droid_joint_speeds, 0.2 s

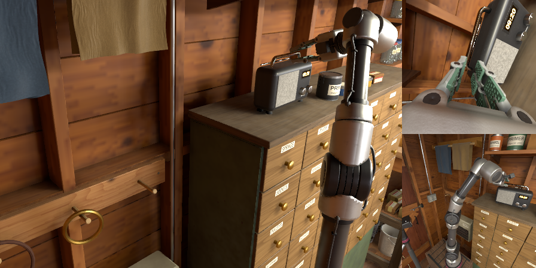R joints 58 -1 35 46 88 -119, 581 -345 724, 93 -12 -36, -36 -1 -93, 22. Camera -9 678 924, 65 -65 -39, -70 -71 3

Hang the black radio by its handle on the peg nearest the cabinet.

[0.30, 0.23, -0.30, 0.27, 0.08, -0.05, 0.81]
